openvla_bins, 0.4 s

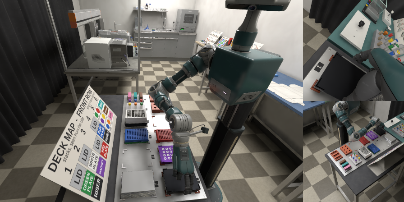R 129 305 581, -5 84 55, 10 55 -83, 96, tips 15 -13 123, 24 105 124, 7 107 126, -10 40 65, -21 39 59. Base. Camera 613, 5 -83 -55

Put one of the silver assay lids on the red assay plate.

88 100 104 128 128 128 229 128 139 130 128 124 129 128 123 128 128 128 127 128 128 127 128 128 128
